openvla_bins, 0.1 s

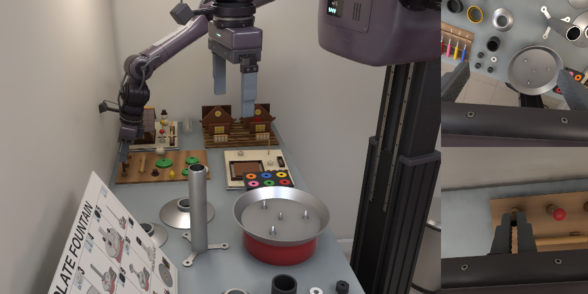R -297 31 1306, -25 88 40, -9 -43 90, 6. L 21 -83 723, 1 90 43, -36 -40 84, 110. Base. Camera 665, 0 -90 -43

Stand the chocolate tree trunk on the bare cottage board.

132 122 126 128 128 128 9 128 128 128 128 128 128 255 128 128 128
